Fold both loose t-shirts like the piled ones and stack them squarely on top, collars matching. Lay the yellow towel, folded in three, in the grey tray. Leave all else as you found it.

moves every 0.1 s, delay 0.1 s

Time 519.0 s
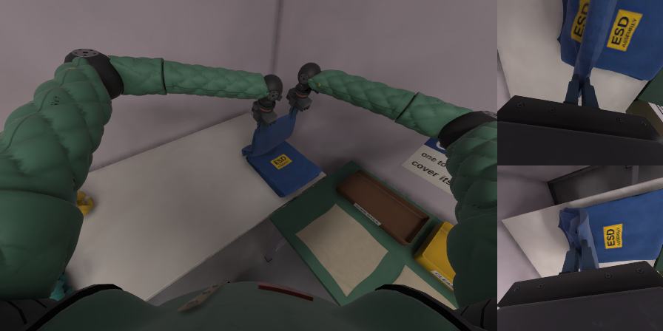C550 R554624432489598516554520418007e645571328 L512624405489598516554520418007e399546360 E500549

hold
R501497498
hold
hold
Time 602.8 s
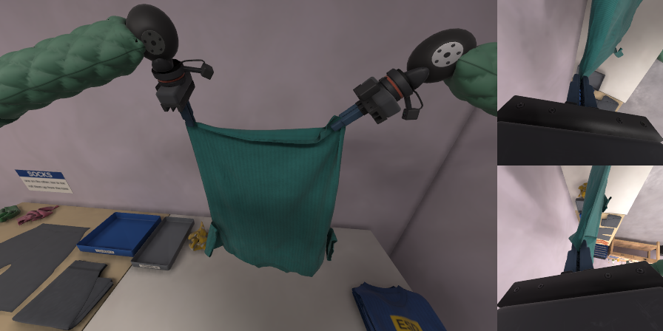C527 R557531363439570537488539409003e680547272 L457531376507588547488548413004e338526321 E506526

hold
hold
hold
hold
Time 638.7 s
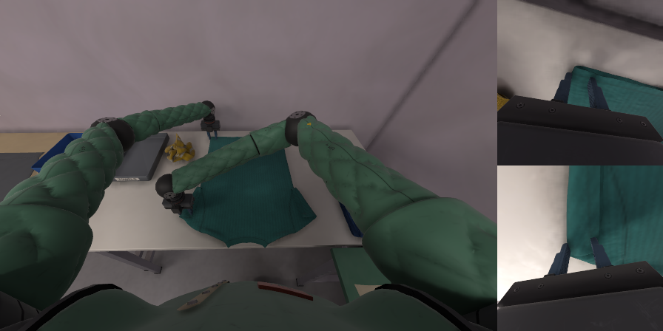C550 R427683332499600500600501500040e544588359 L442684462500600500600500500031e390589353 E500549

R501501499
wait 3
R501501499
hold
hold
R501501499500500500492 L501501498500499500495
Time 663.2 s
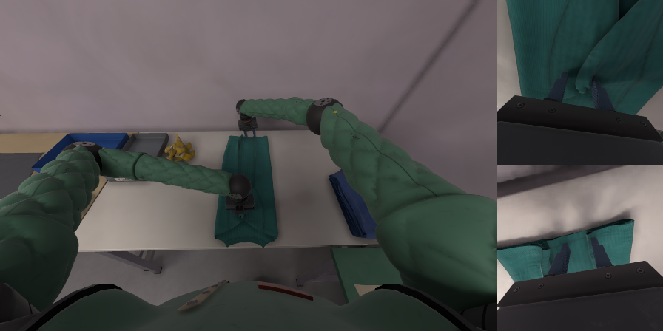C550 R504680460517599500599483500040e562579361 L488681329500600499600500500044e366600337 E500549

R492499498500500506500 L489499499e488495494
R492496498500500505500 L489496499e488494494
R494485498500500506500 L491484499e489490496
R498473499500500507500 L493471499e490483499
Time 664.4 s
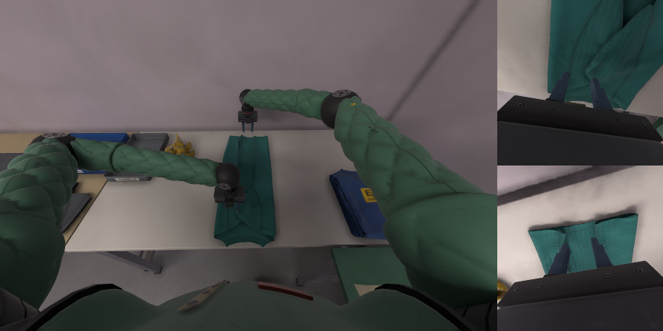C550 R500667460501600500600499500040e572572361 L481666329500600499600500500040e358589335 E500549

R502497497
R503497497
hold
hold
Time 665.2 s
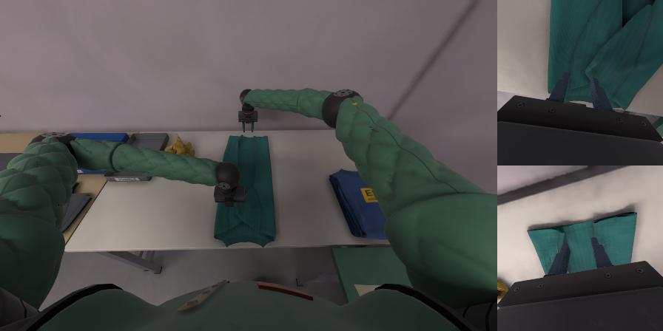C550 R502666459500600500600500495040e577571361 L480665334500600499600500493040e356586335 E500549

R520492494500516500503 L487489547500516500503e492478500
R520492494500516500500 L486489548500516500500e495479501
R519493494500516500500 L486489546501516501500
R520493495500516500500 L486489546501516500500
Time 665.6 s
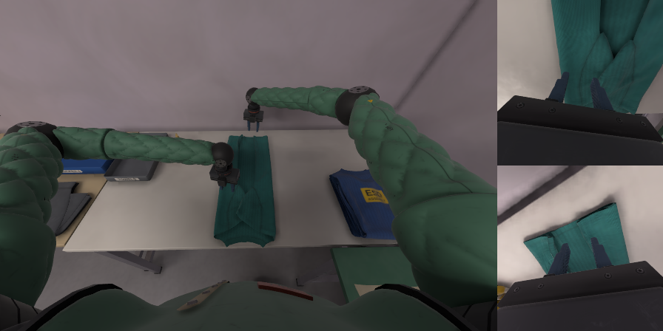C550 R511663457500600501595500469043e586568360 L473661356500600500595500468043e353577334 E500549

R519493494500516501500e507501499 L486489546501516500500
R520492494500516501500e506499500 L486490546500516500500
R520491495500516500500 L486489546500516501500
R520492494500516500500 L486489546501516501503
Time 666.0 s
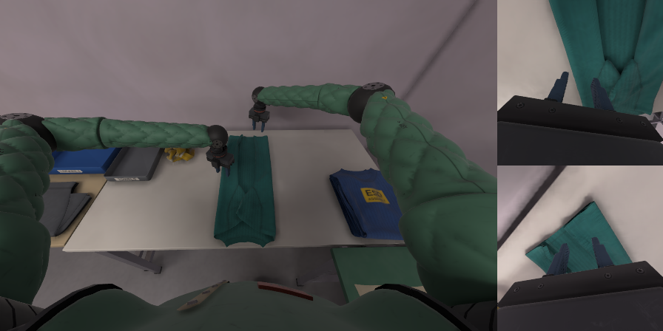C550 R519661455500600501585500448043e594565358 L467657376500600499585500447043e352571335 E500549

R518494494500516500500 L488491546501516500500e510493509
R512497497500516501500 L495496545501516500500e517496514
R506501500499517501500 L503501544501517500500e523500518
R503504500499517500500 L507505543500517500500
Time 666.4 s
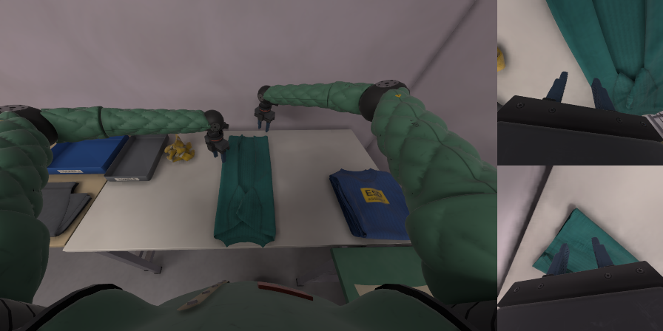C550 R524660454499600500570501429043e598564357 L465655396500600500570500428046e356568339 E500549

R502504500500517500500 L508505543500517501500
R502503500500517500500 L508505544501517501500
R503503500500517500500e486510503 L508505542501517500500
R502503500500517500500 L508505542501517500500
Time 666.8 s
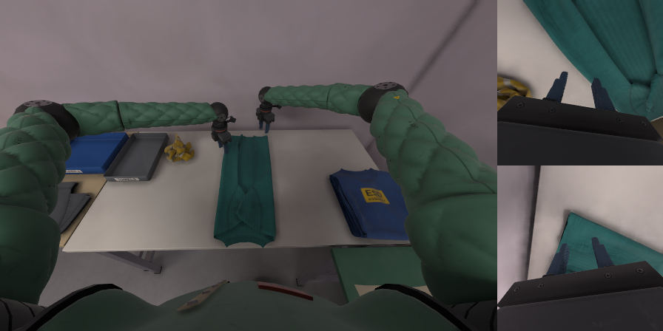C550 R524662454500600500553500415043e597565356 L468658412500600500553500415046e366570345 E500549

R502503500501517500500 L508505543501517500500e536507520
R502503500501517500500 L508505543501517500500e537507519
R503503501500517500500 L508504544501517500500e540509519
R503503501500517500500 L508505543501517500500e544512520
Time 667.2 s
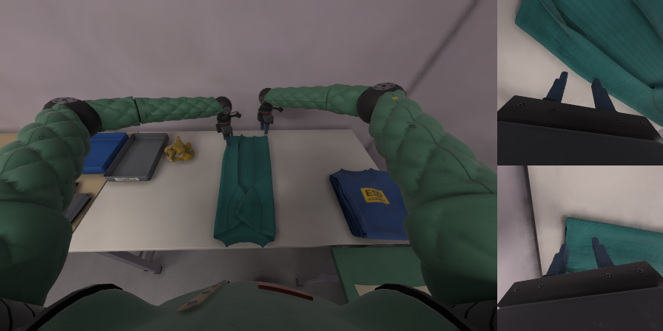C550 R525664455500600501530501405043e597566357 L471661430500600500530500405046e379571351 E500549

R503504500500517500500 L508505543501517500500
R502503500500517500500 L508505542501517500500
R502504501500516500500 L508506541501516501500
R501509505500510500500 L506513532501510501500
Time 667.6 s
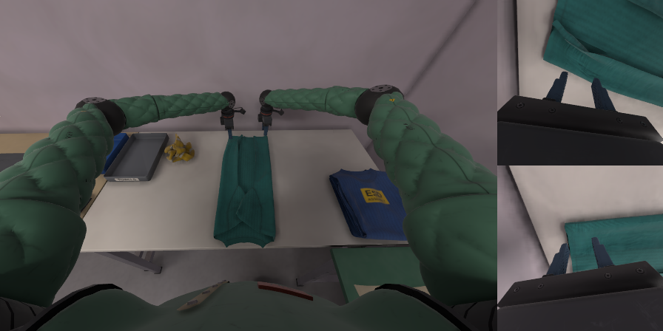C550 R526667455500600500504500400043e596568356 L474664450500600500503500400046e394575357 E500549

R501516508e472521504 L504521523
R500519510 L502526517
R499517510 L502523515e540521506
R499510506 L502515508e533516505
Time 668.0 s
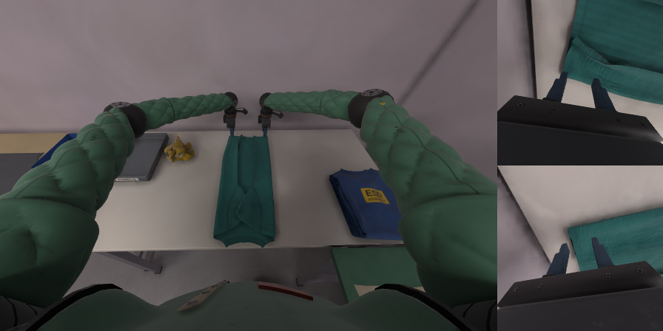C550 R526675459500600500500500400043e589573357 L476674459500600500500500400046e405581359 E500549

R500502501 L501504502e522510503
hold
hold
R501501498498500500500 L499502501498500500496
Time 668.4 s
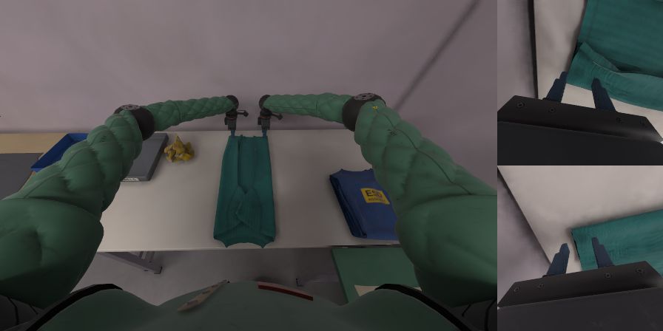C550 R526676460500600500500500400043e589573358 L476675460500600501500501400046e406581359 E500549

R502506497496500500497 L500507503495500500494
R502509496495500500500 L500509504494500500500
R503508496495500499500 L501508503495500500500
R502503497 L500504500497500500500
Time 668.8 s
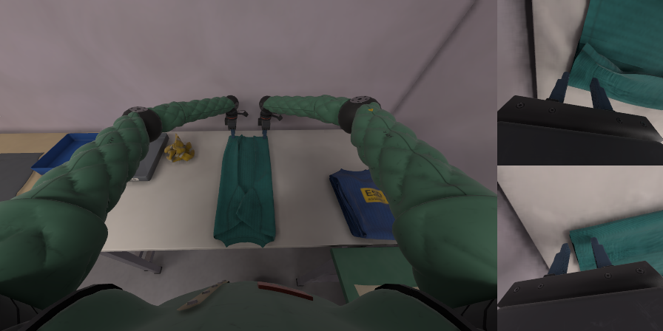C550 R526679459500600494500494400040e585577358 L476679462500600494500494400040e414585360 E500549

hold
hold
hold
hold
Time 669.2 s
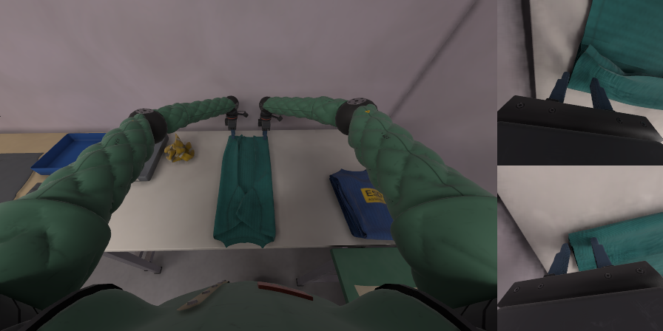C550 R527679459500600493500493400040e585577358 L476679462500600492500492400040e415585360 E500549

hold
R500505499 L500504500
R500510499499500500500 L500509500500499500500
R500508499 L500507499
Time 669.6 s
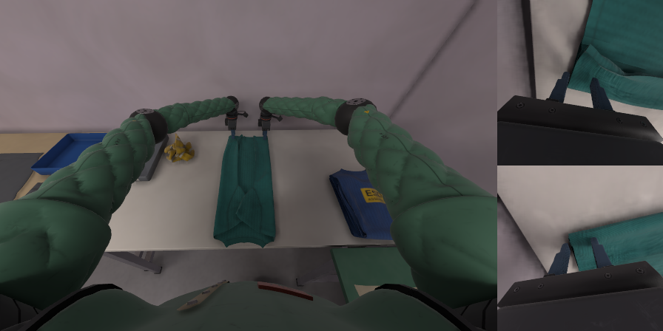C550 R527681459500600492500492400040e583579358 L476681462500600492500492400040e417587360 E500549

hold
hold
L500498498
hold
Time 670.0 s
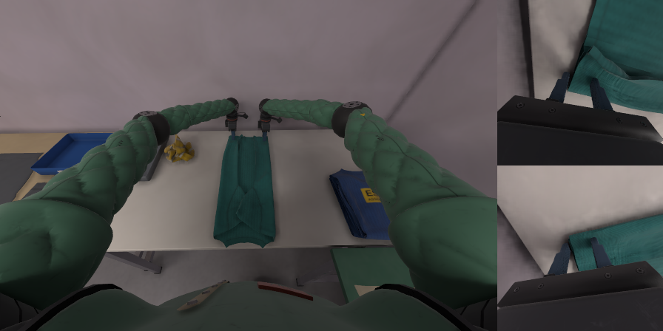C550 R526683459500600491500491400040e583580358 L476683462500600492501492400040e417587359 E500549

hold
R500500498 L500500498
R500502498 L500501498
R500502498 L500502498
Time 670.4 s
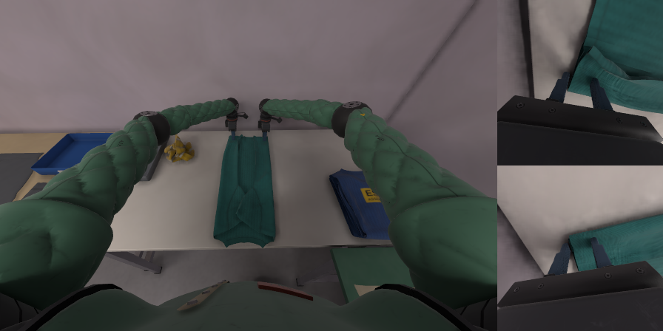C550 R526683459500600491500491400040e582581358 L476683462500600492501492400040e417588359 E500549

R500502498 L500502498
L500503498
hold
hold
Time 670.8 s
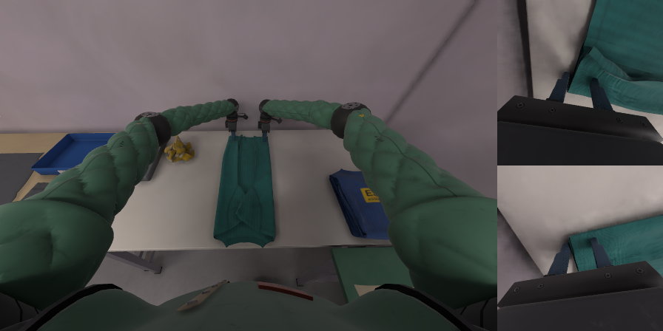C550 R527684459500600491500491400040e582581358 L476684463500600492501492400040e418589360 E500549

R500502499
R500503498
hold
hold
R500503498500500500491 L500503498500500500494
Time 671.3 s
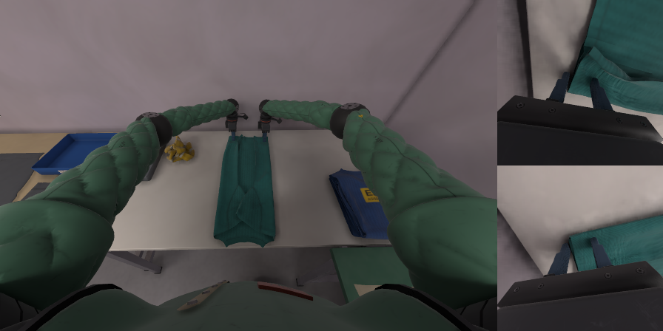C550 R527684460500600492500492400040e581581359 L476684463500600492501492400040e419589360 E500549

R500502497 L500502497
R500502496500500500490 L500502496500500500489
R500502496501500500496 L500502495
R500502496501500500490 L500502495501500500490
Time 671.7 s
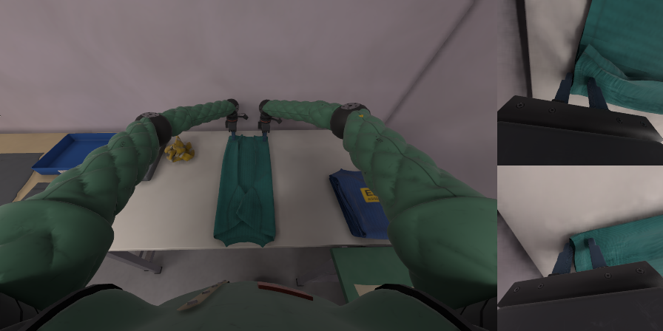C550 R527684459500600491500491400028e582581358 L476684463500600492501492400029e418589360 E500549

R500502495 L500502495
R500502496500500500495 L500502496500500500497
R501502495 L500502495
R501502496500500500494 L500502495500500500493
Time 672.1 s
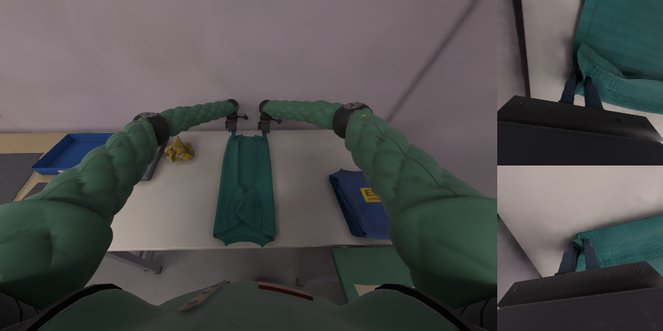C550 R526684458500600491500491400016e583581358 L476684462500600492501492400017e417589360 E500549

R501501495 L499502495
R500502495501500500495 L499502495501501500496
R500502495 L499502495
R500502495 L499502495500500500500
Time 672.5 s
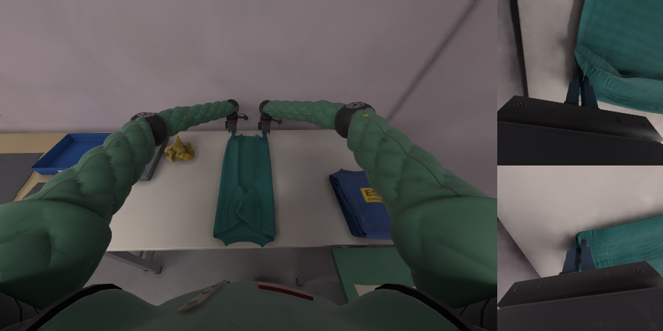C550 R527684457500600492500492400006e585580358 L476683460500600492500492400006e414588360 E500549

R500501495 L500502495
R500501495 L500502495
R500502496
hold
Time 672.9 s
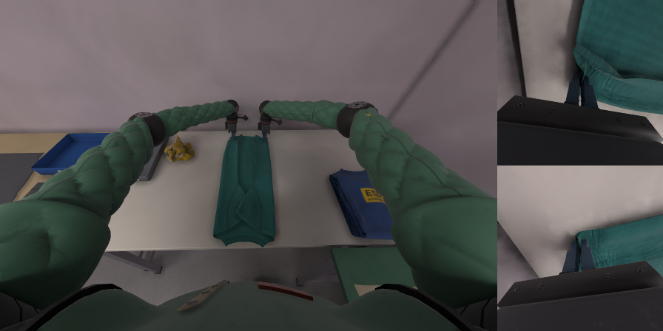C550 R526683456500600492500492400006e586580357 L476683459500600492500492400005e413588359 E500549

hold
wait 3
R501488492 L499489492
R501475487 L499476486501501500500
R501466483500500500490 L499466483
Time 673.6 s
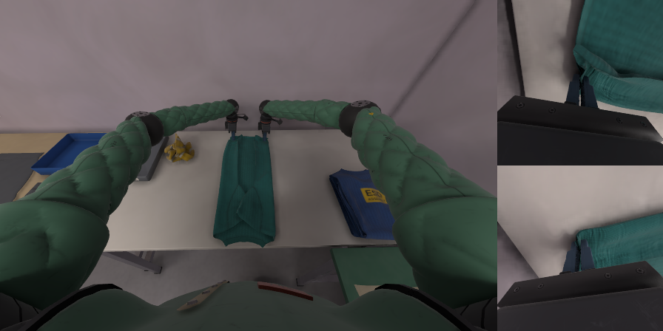C550 R527679453500600492500492400005e591576356 L476680456500600492500492400005e408586358 E500549

R499466480e511486498 L499464480
R499465479e511484499 L499465478e488487499
R500466477501500500500e512485498 L499467477e487486499
R500469475500499500500e514487496 L500469476500500500500
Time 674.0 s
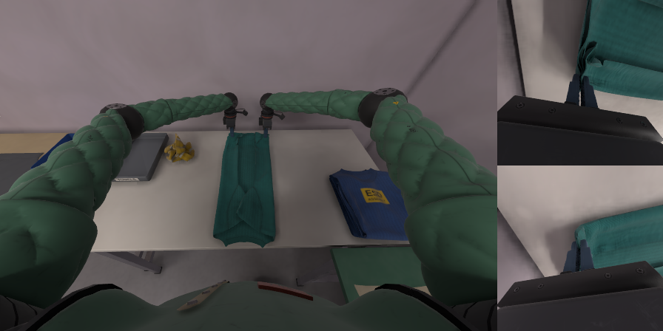C550 R526664444500600493500493400004e602566355 L476664447500600493500493400005e396577357 E500549

R500469474500498500500e515487495 L499470473
R500471472500496500500e514488495 L498470471500500500500
R500472470500494500500e512489496 L499472469
R500472467500493500500 L499471466501500500500
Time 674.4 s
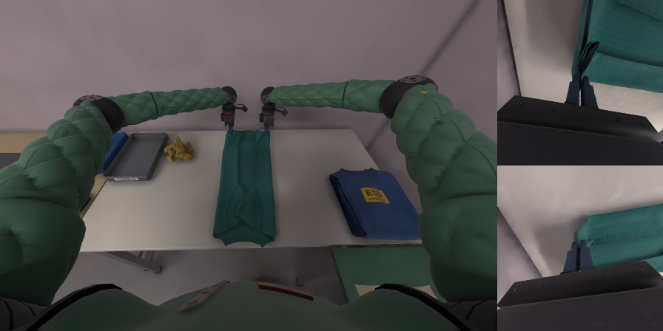C550 R526653432500600494507494400004e612558351 L475653435500600494500494400005e384571354 E500549

R500474466500493500500 L499475464
R499476463500493500500 L498476463
R499477463500493500500 L499478463
R500479462500493500500e512490493 L499479462e486493493
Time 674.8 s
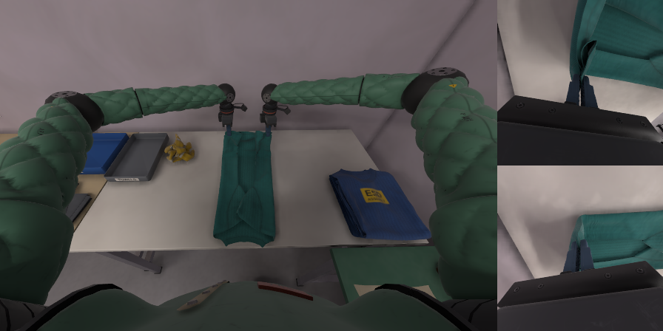C550 R526644420501600495516495401004e621552347 L474644422500600495500495400005e374566350 E500549

R499481461500493501500e511489494 L499482460500500500500e486493493
R499483460500493501500 L498483459
R500485458500492500500 L498485457
R500487457500492500500 L498487457500500500500
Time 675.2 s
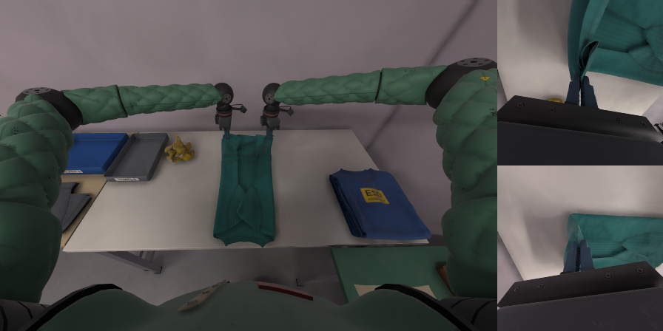C550 R525637403501600496526496404004e629546342 L473638406500600496500496400005e365562345 E500549

R499489457500493500500e510496494 L499489456e487498492
R500492456500493500500e509496494 L499492455e488498492
R499493456500493500500e508498494 L499494455500500500500e489501491
R500496455500493500500e509501494 L499497455e489503492
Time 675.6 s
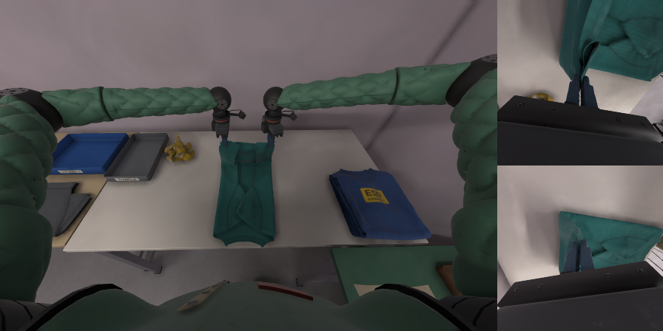C550 R524634384501600497537496407004e635543338 L472634386500600497500497400005e357561341 E500549

R499498456500493500500e507502495 L499498455e491503492
R499501456500492500500e507504496 L499500456500500500500e489505492
R499502457500493500500e506504496 L499502456e492505492
R500505457500493500500e505506497 L498505456e492506493
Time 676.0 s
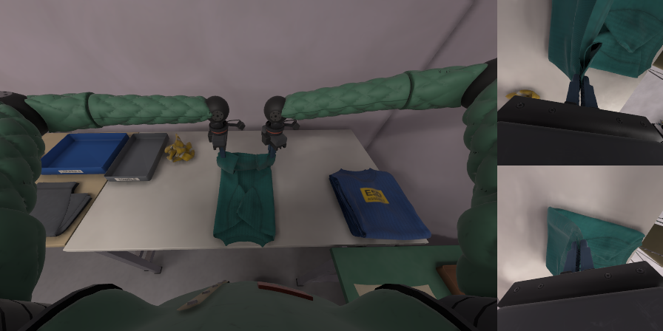C550 R524634368501600497545497411004e639543336 L471635370500600497500497400005e352561336 E500549

R500507458500493500500e504507498 L499507457500500500500e493507494
R500510458500492501500e503509498 L499510458e494510494
R499511459500493501500e502509499 L499511459500500500500e494511494
R499513461500493500500 L499513461e495512495
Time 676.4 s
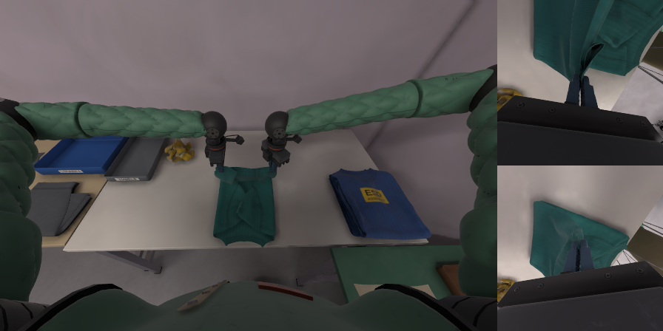C550 R523638352501600498554498416004e641545334 L470639353500600498500498400005e348564334 E500549

R500514463500493500500 L499514463e497513496
R500508477500495500500 L499509476e499509498
R500502491 Le500503500
hold
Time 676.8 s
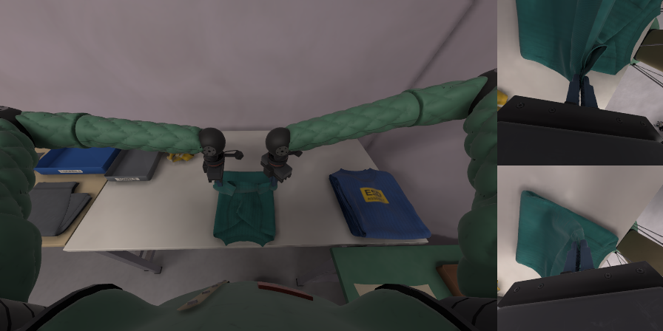C550 R523642342501600498559498419004e641548335 L470643344500600498500498400005e347567332 E500549

hold
hold
hold
R500499499 L500499498
R499500500 L500499498
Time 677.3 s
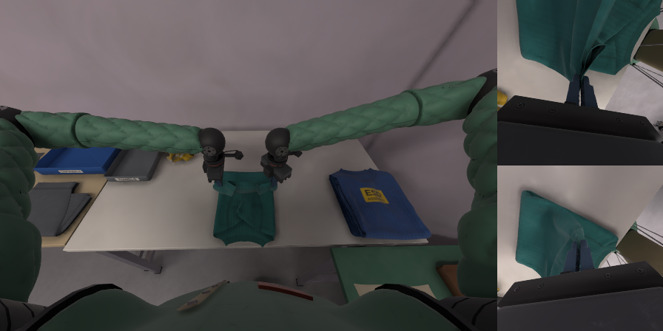C550 R523642342501600498559498419004e641548335 L470643344500600497500497400005e347566332 E500549

hold
hold
hold
R500500497500499500500 L500499496501500500500
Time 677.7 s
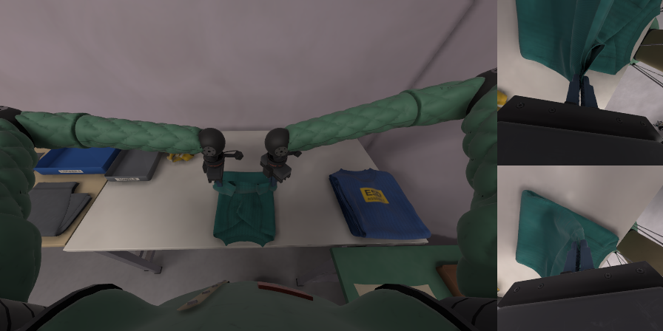C550 R523643342501600498559498419004e641548335 L470643344500600497500497400005e347567332 E500549

R500505485500497500500 L501505486
R499512472500495501500 L501512474501499500500
R499518467501493501500 L501517468
R499522468501493500500e495518505 L500521467501500500500
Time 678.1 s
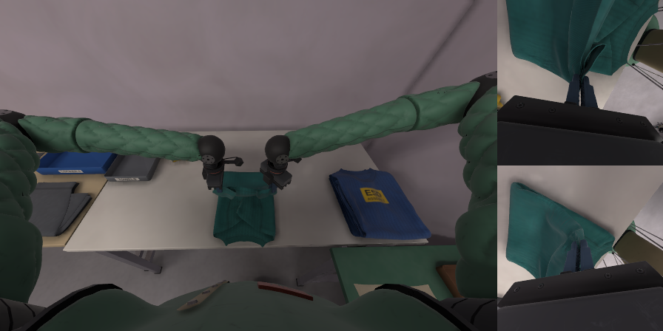C550 R522648334501600499564499423004e641552335 L470648335500600499501499400005e346571331 E500549

R499523470500494500500e494518505 L499523471e501512499
R500525472e494520504 L499525472e503518498
R500527473500498501500e495523503 L500526474e503522497
R500527476e495524502 L500527476e503522497
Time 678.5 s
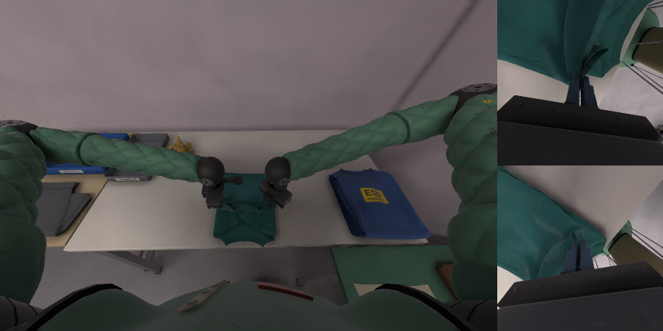C550 R522660321500600499568499427004e638560337 L469660323500600499500499400005e347578330 E500549

R499527478e494525502 L500528478501500500500
R500528481e495525501 L500528481
R500529483e498532497 L499529482
R500527485501500501500e505539490 L500527486
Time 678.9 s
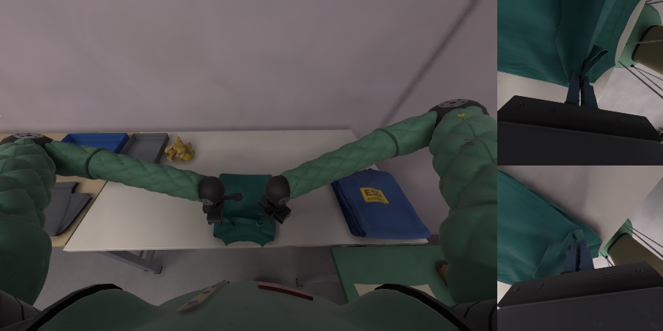C550 R521671315500600499568499427004e636572338 L469671316500600500500500400005e348587329 E500549

R500517490e506530490 L500517491
Re504511495 L501505496
hold
L500499499
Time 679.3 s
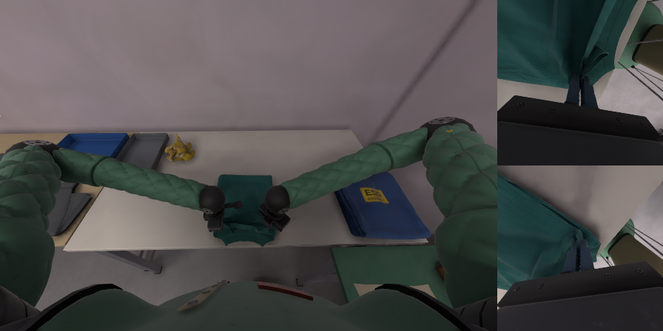C550 R521675312499600500568500427004e637580335 L469676314500600500500500400005e348590328 E500549

hold
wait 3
R501499500500499499513 L501499499501500501511
R502499501500497499531 L500499500501500501528
R502500502500496500500 L500499500500500500500
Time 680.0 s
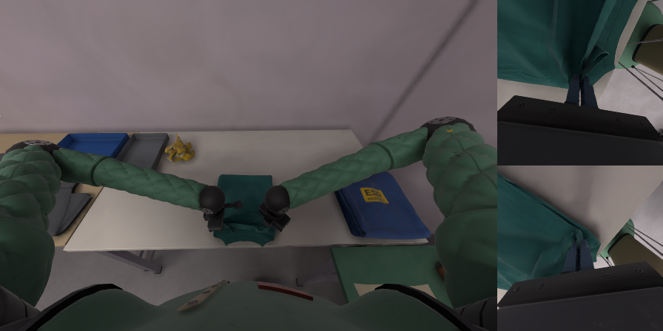C550 R521675313500600500569500427004e637579336 L469676314499600501500501400005e349590329 E500549

R501500502500496500539 L500498500500500500540
R501499502501497500500 L501498500500500500540
R501499501501497500518 L501499500500500500540
R502499501500496500500 L500499500500500500527
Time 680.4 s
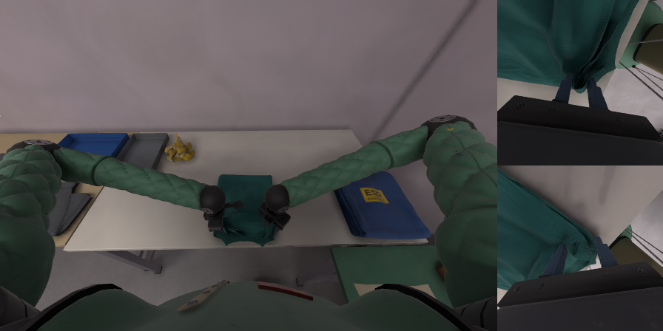C550 R522675314500600500573500432070e638578336 L469675315500600500500500400045e349590329 E500549

R501500502 L500499499
R501503501500498500500 L500503499
R500507499 L500507499
R500509499 L500509499
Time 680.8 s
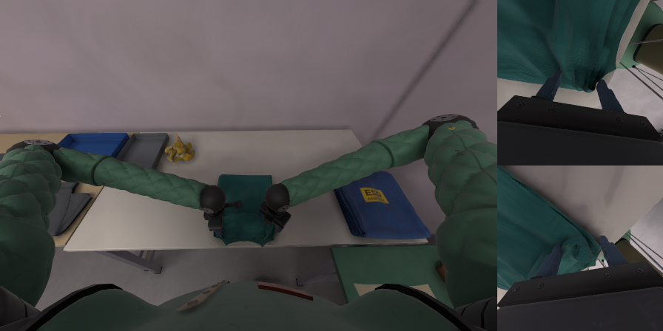C550 R522677315500600500575500434070e638578336 L469677315500600500500500400066e349591329 E500549

R500508498500500500496 L500508499500500500495
R501505494499500500500 L500505495
R501501489498500500495 L501501490499500500490
R501499487 L501499487498500500500
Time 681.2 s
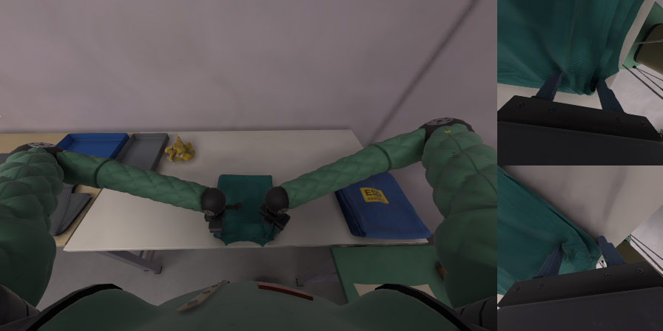C550 R522680313500600499575499434062e637581335 L469680313500600500500500400056e349593328 E500549

R501498486498500500496e499499501 L501498486497500500500
R501499486498500500500 L500498486
R501498487498500500496 L500498487498500500495
R501499487498500499500 L500499487498500500500
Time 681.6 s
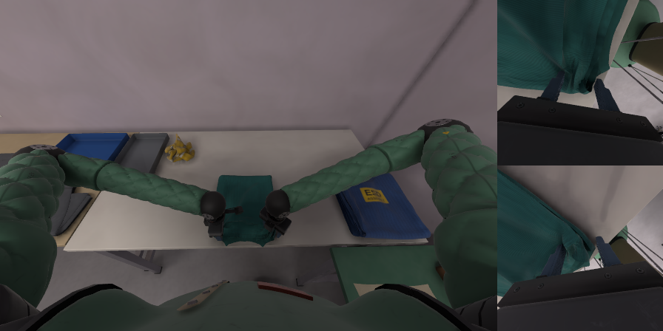C550 R523680307500600496575497434054e637582335 L469679308500600496500496400051e349594327 E500549

R501498487498500500496 L501499487498500500500
R501499487497500500500 L501499487498500500500
R501497488497500500500 L501497488497500500500
R500488492495500500500 L501488492494500500500
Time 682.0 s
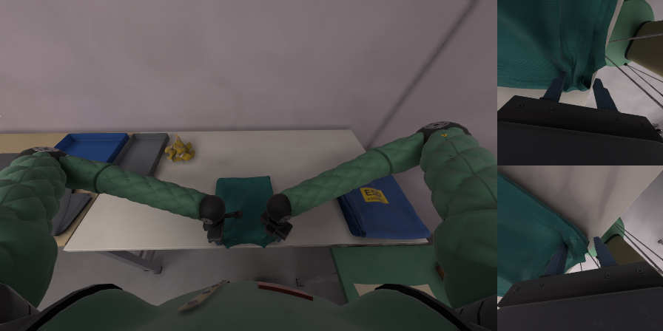C550 R523679303500600492575495434050e637583335 L469679303500600494500494400051e349596327 E500549

R500478497492500500500e503481502 L500478497492500500500
R500473501491500500500 L500473500491500500500
R500474501491500500500 L500474501491500500500e497480505
R500484500494500500500 L501484500494500500500
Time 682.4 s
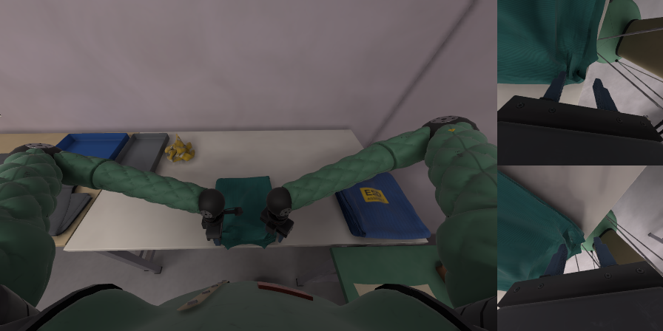C550 R523670302500598481575487435050e639576335 L469670303500598481500481402051e348589328 E500549

hold
hold
R500499499
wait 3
L500500499
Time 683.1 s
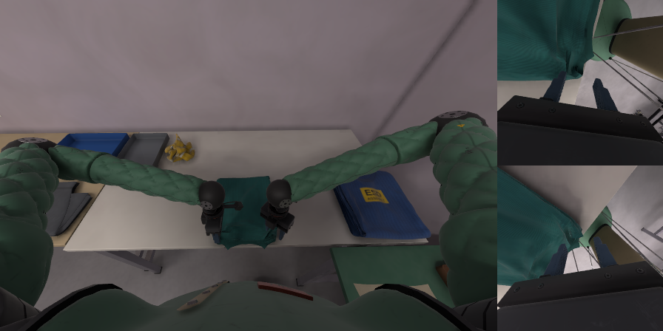C550 R523668303500598478575486436050e639575335 L469668303500598479500479402051e348588329 E500549

R500500499
hold
hold
hold
R500495517501506499500 L500495517501500500497
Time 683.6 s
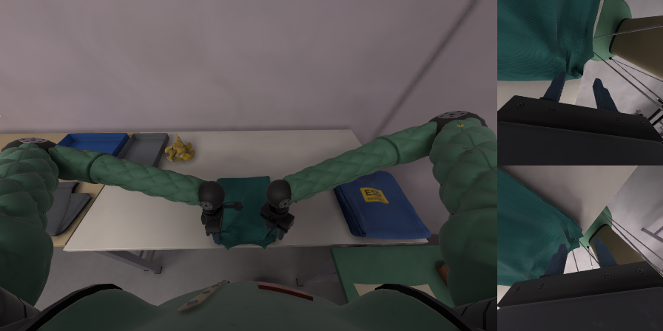C550 R523668303500598478575486436050e639575335 L469668303500598479500479402051e348588329 E500549

R499492536502511498497 L500492535
R498490546502514497500e502485501 L500490546502500500500
R498491544502513497500e499486503 L500491544502500500500
R498490544503513498500e499488502 L500490544502500500500
